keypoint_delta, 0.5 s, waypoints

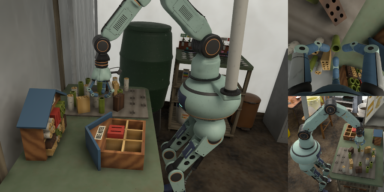R -172 480 993, 0 100 0, -5 0 -100, 35, tips 0 -26 133, 22 13 133, -22 12 133. Base. Camera 581, 3 43 90, 100 -7 0

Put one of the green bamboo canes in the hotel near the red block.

R499516500500500487501500511t500505500i493496500m506497500 B500500500
